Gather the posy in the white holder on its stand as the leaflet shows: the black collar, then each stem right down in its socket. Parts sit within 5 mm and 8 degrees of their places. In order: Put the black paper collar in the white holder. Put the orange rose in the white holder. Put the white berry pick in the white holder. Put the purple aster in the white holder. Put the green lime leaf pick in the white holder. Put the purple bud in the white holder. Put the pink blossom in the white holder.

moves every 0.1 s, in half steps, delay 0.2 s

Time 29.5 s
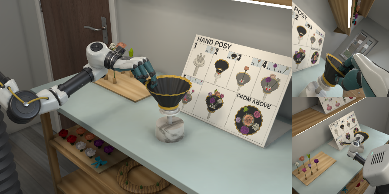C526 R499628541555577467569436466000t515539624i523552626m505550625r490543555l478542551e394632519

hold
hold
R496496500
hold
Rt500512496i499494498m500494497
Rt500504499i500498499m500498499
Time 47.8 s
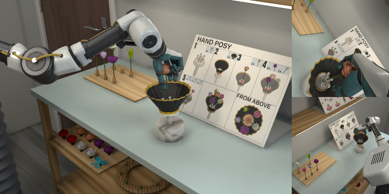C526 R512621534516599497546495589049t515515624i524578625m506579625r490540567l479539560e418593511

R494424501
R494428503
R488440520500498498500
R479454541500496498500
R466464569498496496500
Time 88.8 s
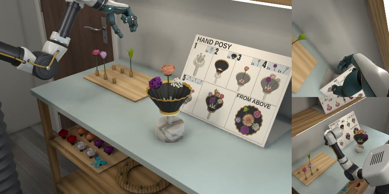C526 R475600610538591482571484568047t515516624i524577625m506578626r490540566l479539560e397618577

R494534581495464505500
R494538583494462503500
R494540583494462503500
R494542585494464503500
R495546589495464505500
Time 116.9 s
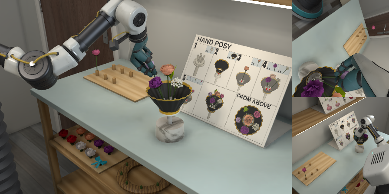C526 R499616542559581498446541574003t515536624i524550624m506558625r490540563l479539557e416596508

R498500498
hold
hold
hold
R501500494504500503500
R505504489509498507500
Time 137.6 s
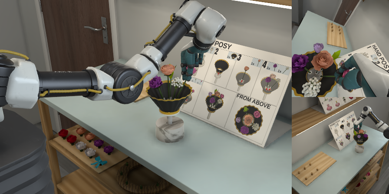C526 R528619537491599496475502597000t515540624i524549625m506550625r490541563l479539556e478595477

R481500490508502487500
R481500490508502487500
R481504490509504489500
R483506492507502489500
R485508494505502491500
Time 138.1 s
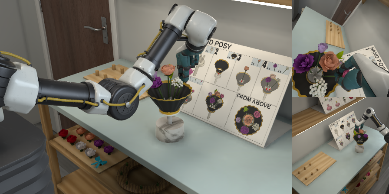C526 R525619536501600502477498597000t515540624i524549625m506550625r490541563l479539556e474607474

R488508498
R492510499
R494506499
hold
hold
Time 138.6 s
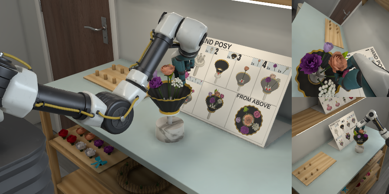C526 R523622534507600506478496598000t515540624i524549625m506550625r490541563l479539556e471614472

hold
hold
hold
R498498500
hold
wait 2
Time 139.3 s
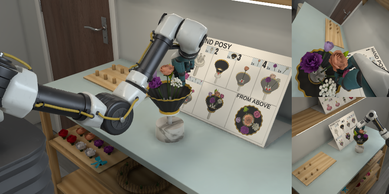C526 R523623534507600506478496598000t515540624i524549625m506550625r490541563l479539556e470615471

Rt500500499i500501500m500501500
Rt500492501i501511502m501510501r500499501l500500501
Rt500482501i501521501m500517501r500500502l500500502
Rt500481500i500522500m500519500
Ri499516498m500515499r500500502l500500502
Rm500509499
Ri500503500r499499502
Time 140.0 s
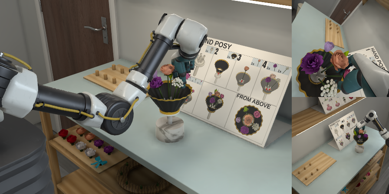C526 R523623534507600506478496598026t515525625i524567626m506566626r490541564l479539558e470615471

hold
hold
hold
R500488502
R506474501
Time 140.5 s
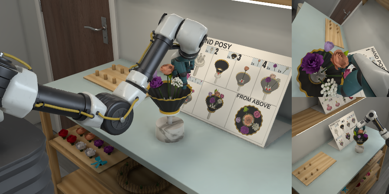C526 R523623534507600506478496598041t515519624i524575626m506575625r490540567l478539559e470615471

R512456501
R516440502r500500499
R516432502502504500500
R514432498506512497500
R505434495510520497500
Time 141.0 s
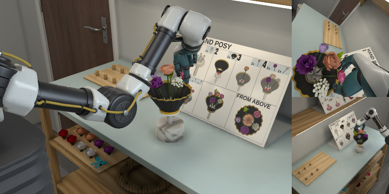C526 R525615535507600506478496597041t515519624i524575626m506575625r490540567l478539559e474609473

R495436493512528497500
R487438490514532498500
R481440490514532500500
R481446492512528501500
R487456494508520499500
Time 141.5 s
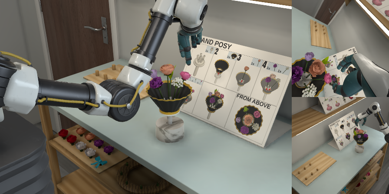C526 R527599534510599513497488599041t515519624i524575626m506575625r490540566l478539559e475606473

R492472497504512500500
hold
R496494500
hold
hold
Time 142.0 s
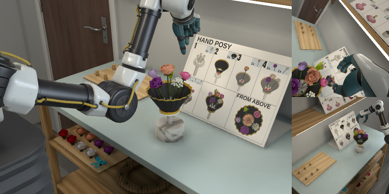C526 R525591532512598518512481597041t515519624i524575626m506575625r490540566l478539559e474607474

hold
hold
hold
hold
hold
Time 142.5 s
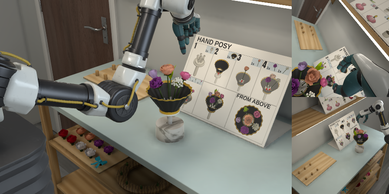C526 R525591532512598517512481597041t515519624i524575626m506575625r490540566l478539559e474607474

hold
hold
hold
hold
hold
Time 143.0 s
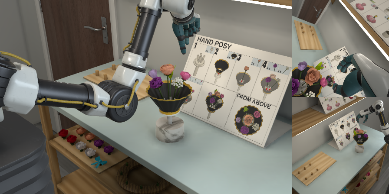C526 R525591532512598517512481597041t515519624i524575626m506575625r490540566l478539559e474607474

done
